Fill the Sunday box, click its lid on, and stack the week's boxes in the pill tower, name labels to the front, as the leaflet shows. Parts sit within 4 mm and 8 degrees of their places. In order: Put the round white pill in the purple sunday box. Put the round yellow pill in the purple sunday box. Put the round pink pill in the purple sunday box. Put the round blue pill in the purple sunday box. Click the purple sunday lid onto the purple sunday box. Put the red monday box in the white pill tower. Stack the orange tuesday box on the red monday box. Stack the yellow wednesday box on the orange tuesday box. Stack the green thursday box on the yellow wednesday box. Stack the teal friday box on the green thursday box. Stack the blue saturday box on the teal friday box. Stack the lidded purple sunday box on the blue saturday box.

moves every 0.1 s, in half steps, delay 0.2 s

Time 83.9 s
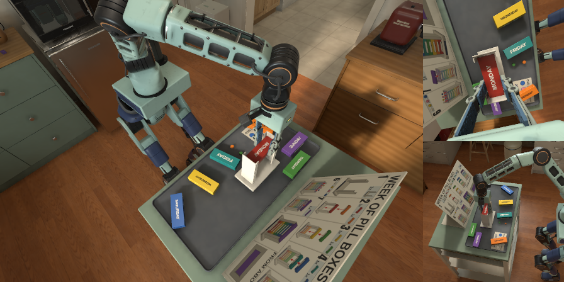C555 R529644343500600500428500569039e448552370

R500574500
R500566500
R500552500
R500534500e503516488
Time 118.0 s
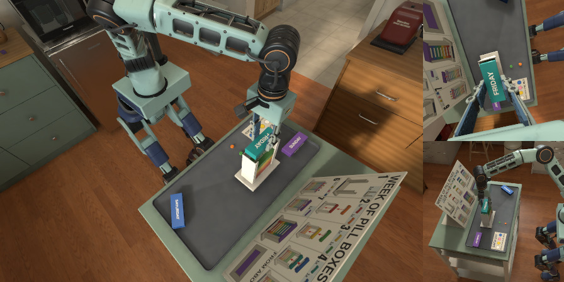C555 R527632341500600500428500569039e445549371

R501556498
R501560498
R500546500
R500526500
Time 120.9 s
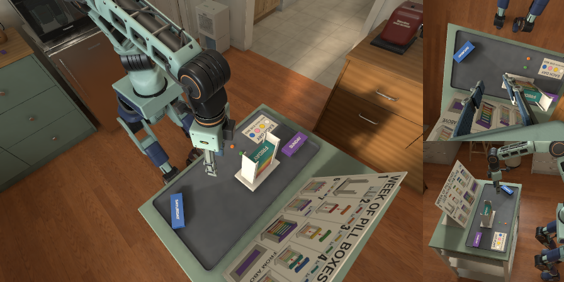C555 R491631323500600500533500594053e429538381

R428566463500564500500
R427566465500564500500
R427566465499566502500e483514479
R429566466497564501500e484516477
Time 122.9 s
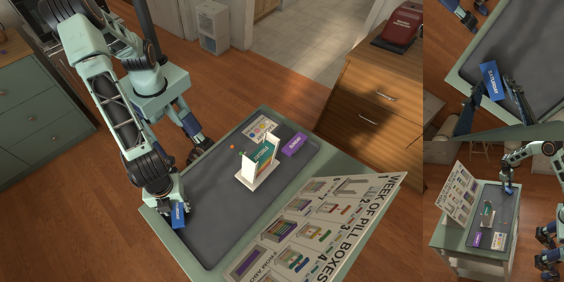C555 R459671304500600501598500518053e424549367

hold
R499500502498500499475
hold
R500498500
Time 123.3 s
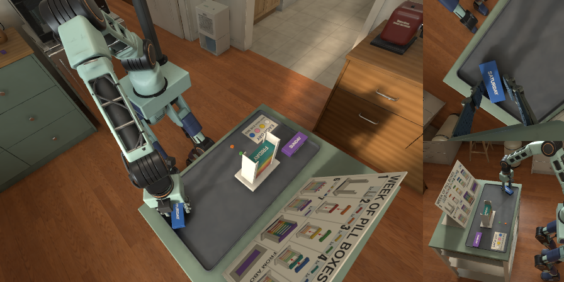C555 R459672305500600500598500518053e424549366

hold
hold
hold
hold
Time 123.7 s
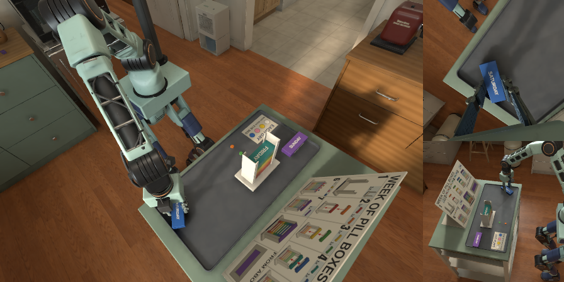C555 R459672305500600500598500518039e424549366

hold
R500486500
R502470501
R516454509500506500500
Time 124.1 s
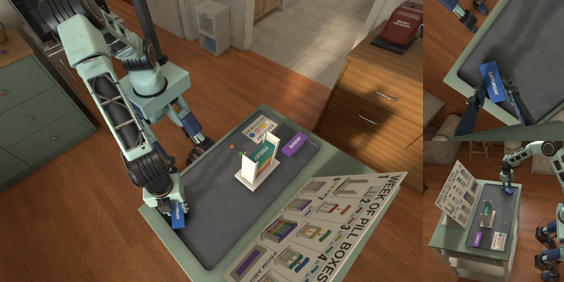C555 R459671305500600500598500518039e424549366

R535444517500514500500
R557436527502522501500
R572432533502526501500
R579432537500530500500
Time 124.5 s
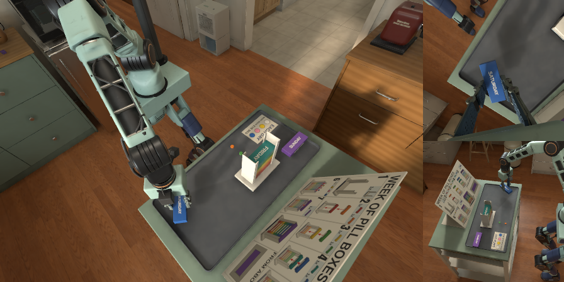C555 R466659308500600500600500508039e427543373

R582430539500532500500
R580430538501530498500e527484528
R582432537501530498500e525490524
R580432535501532498500e527492524
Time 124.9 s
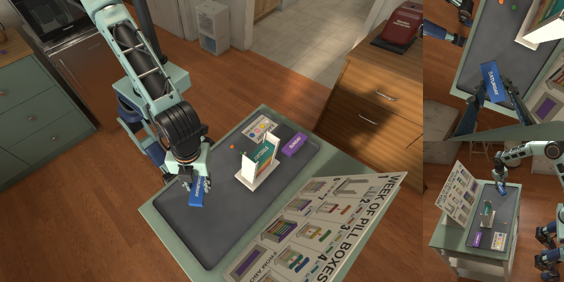C555 R481646315500600499599500488039e433539379

R580434538500530500500e530494520
R582436539500530500500
R585442539501534498500
R588462541501536498500
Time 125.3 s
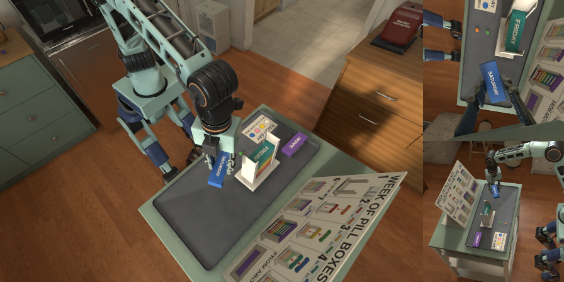C555 R498631323500600499594500465039e439537385

R593482544500536500500
R592508543500534500500
R582524537501530498500
R558528525501522498500
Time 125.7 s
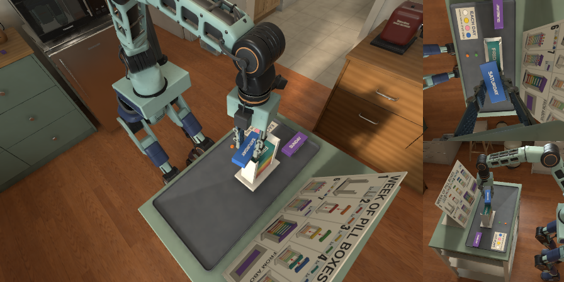C555 R517624332499600500581500442039e449539387

R533522515498514499500
R513512506
hold
R500500500501500498500
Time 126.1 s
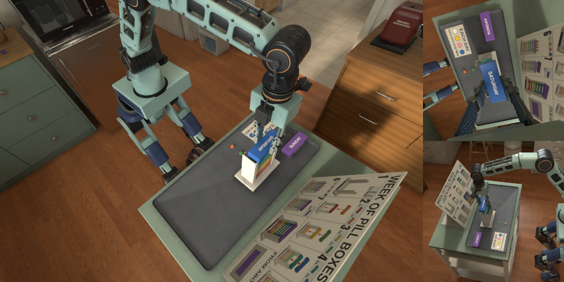C555 R528629337499600500572500431039e457543386

hold
hold
R494502508
R488506514
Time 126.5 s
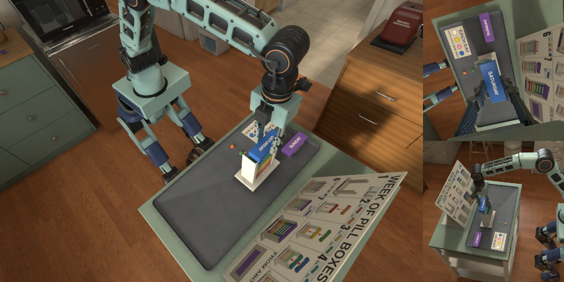C555 R528630338500600500572500431039e457543386

R488510514
R494516508
R498524503
R500528500
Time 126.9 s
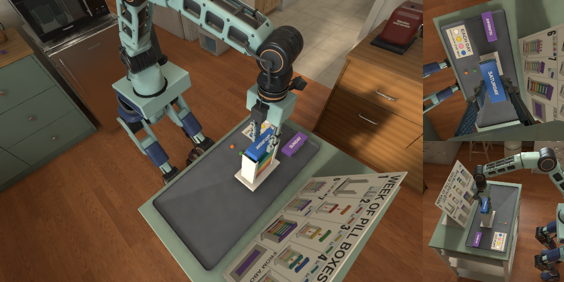C555 R526631340500600500572500431039e455541388

R500536500
R500540500
R500532500
R500518500
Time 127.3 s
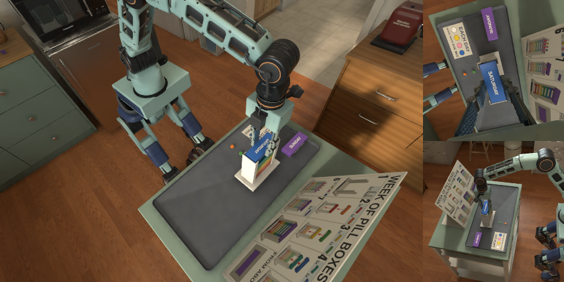C555 R526638340500600500572500431039e456542387

R500506500
hold
hold
R500500500500500500514
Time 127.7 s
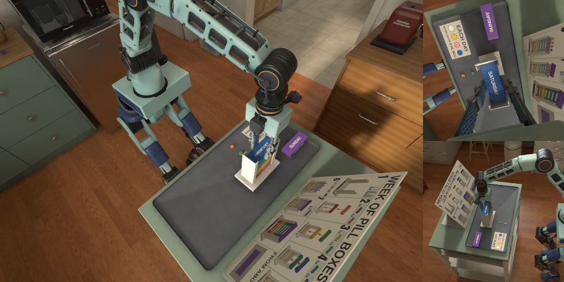C555 R526642340500600500572500431039e457543386

hold
hold
hold
R500498500
R500488500
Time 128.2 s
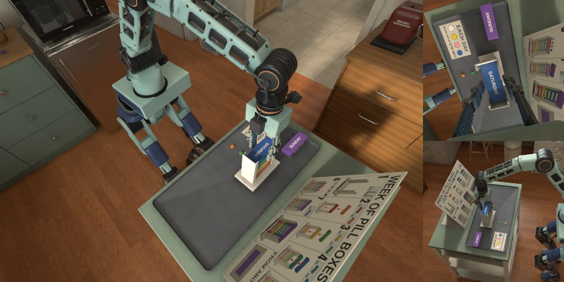C555 R526642340500600500572500431053e457543386

R502474501
R515458510e498496503
R530446523500502500507
R550448537
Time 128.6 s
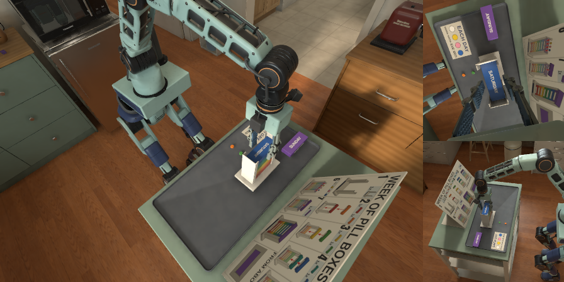C555 R526639340500600500572500431053e457542387

R570456550
R580474557
R581494558
R579520554500502500500
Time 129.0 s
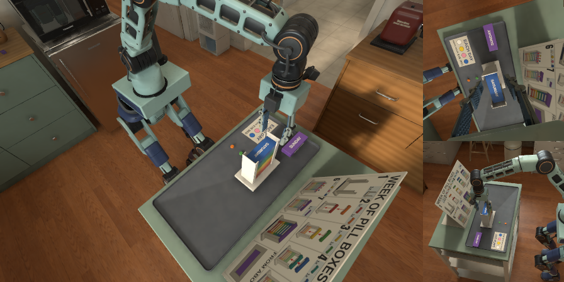C555 R537628348500600500571500430060e461543390

R571546549
R558572540
R545586531
R535594524e533538491
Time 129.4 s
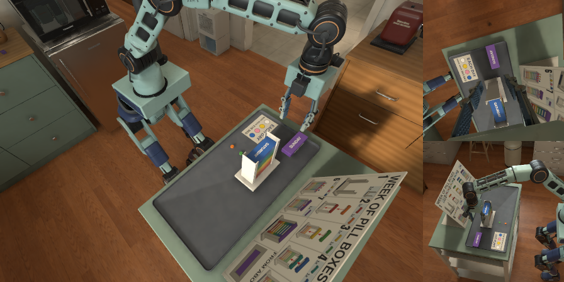C555 R554632360499600500571500429060e473550392

R529596518
R523590516
R518578512
R512560508500502500500
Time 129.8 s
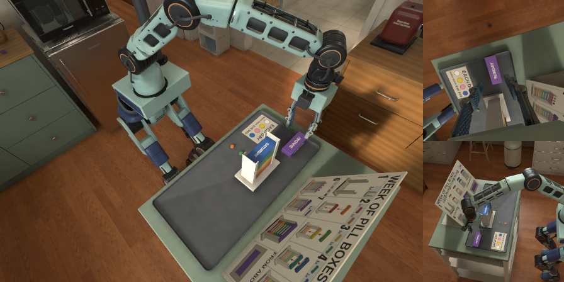C555 R562652365499600500571501429060e481559391

R506536502
R502516501
hold
hold
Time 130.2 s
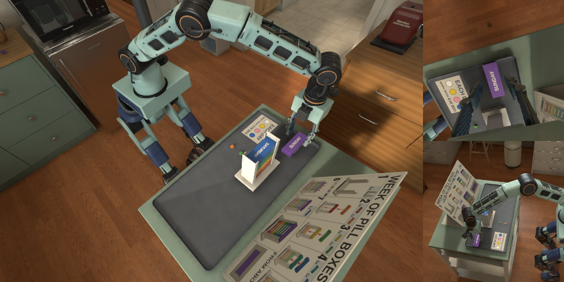C555 R564665367499600500570501429060e486565390

hold
R496506495
R492512490
R494522491
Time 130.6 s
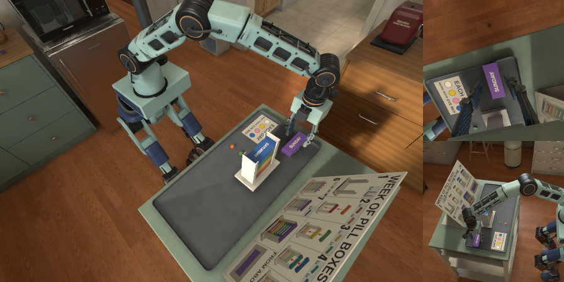C555 R564665367499600500570500429060e486565390

R498528496
R498528499
R498520499
R499512502
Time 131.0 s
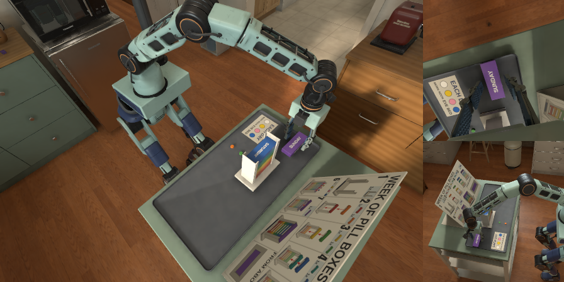C555 R563670366499600500570501429060e486566389

hold
hold
R501498498498500499468
hold
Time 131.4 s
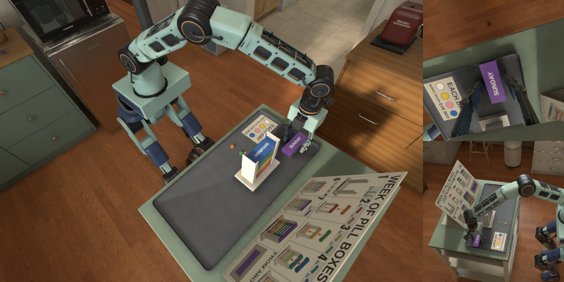C555 R563673366499600500570501429060e486567389

hold
hold
hold
hold
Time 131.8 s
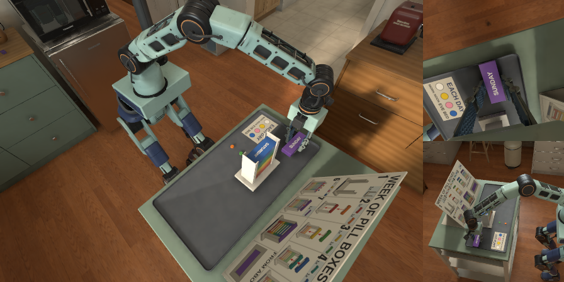C555 R563672366500600499570500429040e486566389

hold
hold
R499488502
R499470502500498500500
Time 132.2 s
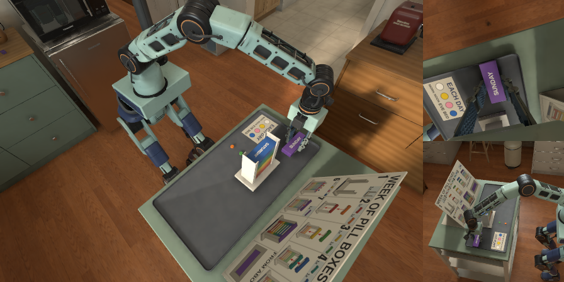C555 R563672366500600499570500429039e486566389

R497448498500488500500
R492434494500480500500
R486432493502472501500e472472491
R484434491502466501500e472476488
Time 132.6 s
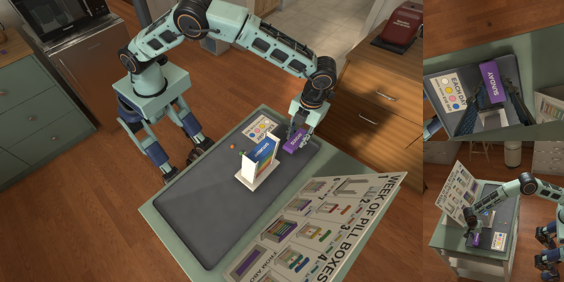C555 R563665365500600499574499433039e485564390

R485438490502464501500
R484438491500464500500
R484436491500464500500
R484438491500464500500
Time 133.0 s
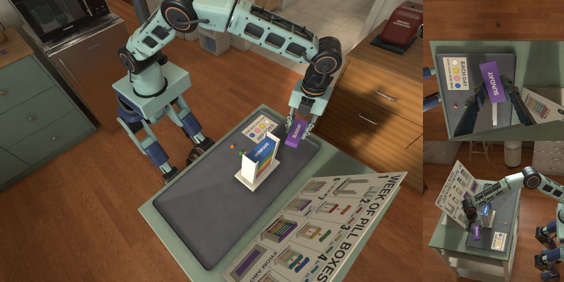C555 R559650364500600500589500454039e479558388

R486438493502464501500
R484442491501464503500
R486448493499462502500
R484458491500464500500
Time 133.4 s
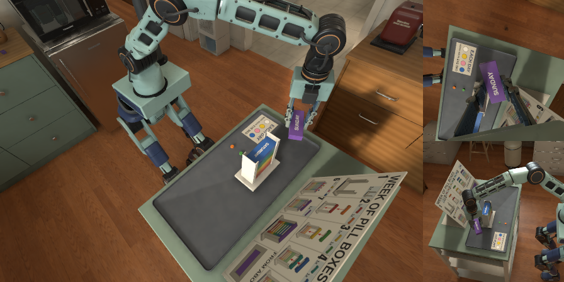C555 R556637362500600500598500480039e473553388

R484466491500464500500
R485476490500464500500
R484488491500462500500
R484496491499462502500
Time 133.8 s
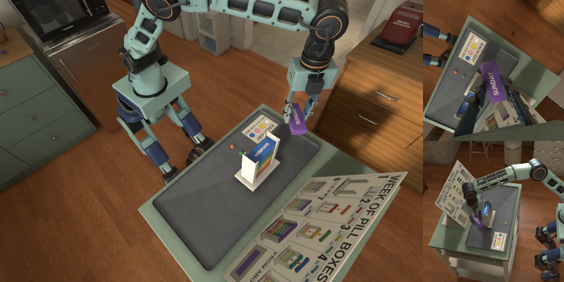C555 R553628360501600500600500507039e470550388

R484500491501464503500e486500485
R486502493502464501500e487500484
R485502490500464500500e484498489
R486500493500464500500
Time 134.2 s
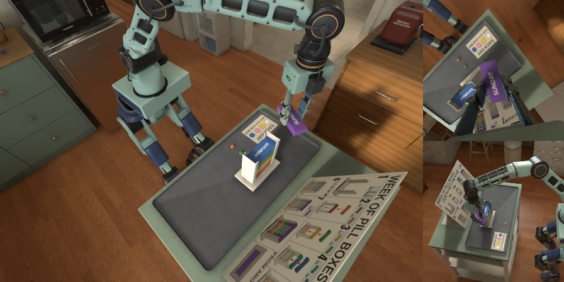C555 R549627358500600500594500535039e467549386

R484500491500464500500
R485502490500464500500
R484502491500464500500
R484502491500464500500
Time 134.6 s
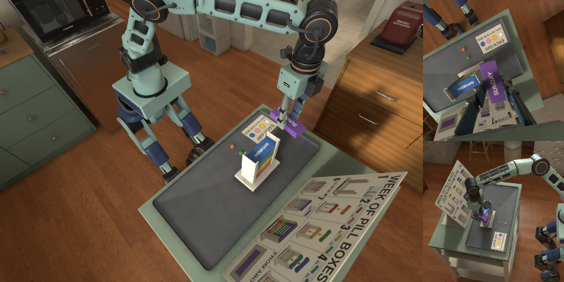C555 R546627356500600500581500559039e463548384

R484500491500464500500
R485502490499464502500
R485502490499464502500
R484502491502464501500
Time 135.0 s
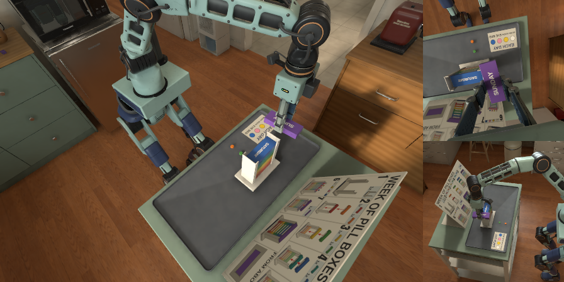C555 R543628354501600500561500579039e460547382

R484500491502464501500
R484502491500464500500
R486502493500464500500
R484500491500464500500
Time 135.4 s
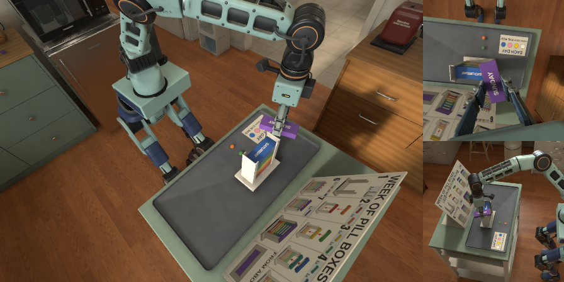C555 R539628352500600500537500593039e457547380

R484500491500462500500e483502486
R485502490500464500500
R485502490500464500500
R484502491500462500500
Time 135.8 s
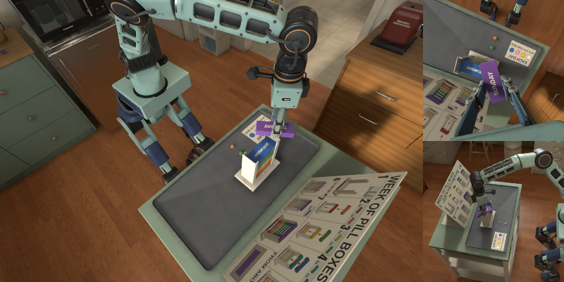C555 R536628350500600500507500600039e453547378

R484500491500464500500
R484500491499464502500
R486502493499464502500
R486502493502464501500
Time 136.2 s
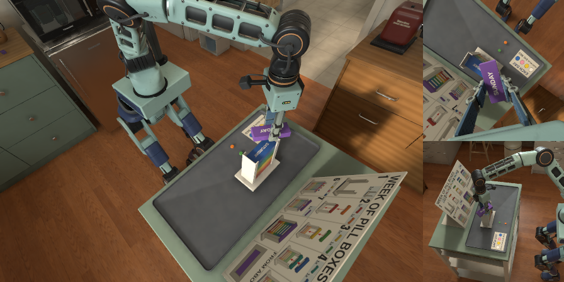C555 R533628348501600500482500598039e450547376

R484502491502464501500
R485502490500464500500
R484502491500464500500e480504486
R484502491500464500500
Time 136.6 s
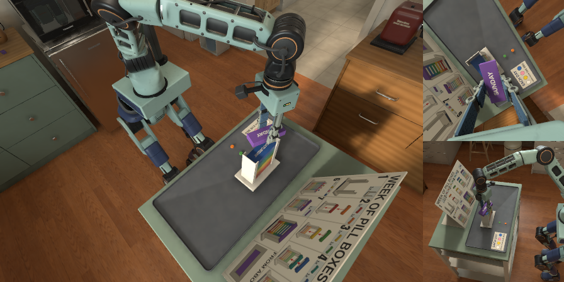C555 R529629347500600500456500590039e447547375

R484502491500466500500
R488502492500470500500
R493504495500478500500
R495508497500488500500
